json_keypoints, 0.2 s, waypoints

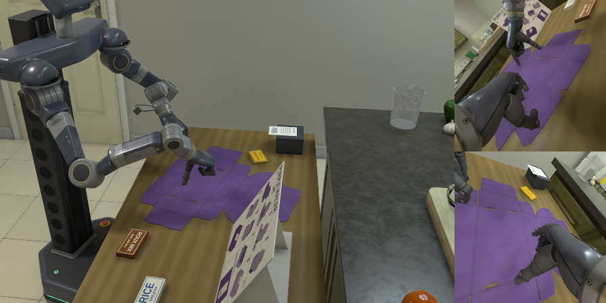R 573 -64 70, -8 4 -100, 58 82 -2, 72, tips 15 -12 123, 16 105 124, 6 43 75, -10 40 66, -22 38 60. L 411 65 75, 14 -7 -99, -86 48 -15, 29, tips 16 -16 110, 16 -76 110, 6 -43 73, -10 -40 65, -21 -39 59. Base. Camera 1214 -1364 1008, -33 80 -50, 92 38 0
{"right": {"points": [582.5, -68.1, 190.0, 546.2, -101.1, 71.3, 599.2, -26.4, 69.6], "thumb": [15.1, -12.3, 123.0], "index": [15.6, 105.5, 123.8], "middle": [6.2, 43.3, 74.7], "ring": [-10.2, 40.2, 66.4], "little": [-21.7, 38.5, 60.2]}, "left": {"points": [394.1, 73.1, 193.3, 389.7, 76.4, 71.0, 431.7, 53.1, 78.5], "thumb": [15.6, -16.2, 110.5], "index": [15.8, -76.2, 110.0], "middle": [6.2, -43.4, 73.3], "ring": [-9.7, -40.0, 65.2], "little": [-21.4, -39.1, 58.9]}, "base": [0.0, 0.0, 0.000]}

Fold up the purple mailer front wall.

{"right": {"points": [593.2, -57.8, 175.3, 559.3, -93.1, 56.6, 607.1, -15.4, 54.9], "thumb": [14.9, -12.0, 123.1], "index": [15.5, 105.6, 124.0], "middle": [6.2, 43.2, 74.6], "ring": [-10.4, 40.6, 66.4], "little": [-21.4, 38.5, 60.2]}, "left": {"points": [386.7, 67.8, 176.6, 388.5, 67.0, 55.3, 419.2, 49.5, 61.2], "thumb": [16.6, -27.0, 107.1], "index": [17.3, -67.5, 108.6], "middle": [6.2, -43.4, 70.3], "ring": [-9.8, -40.5, 62.6], "little": [-20.9, -39.1, 56.4]}}
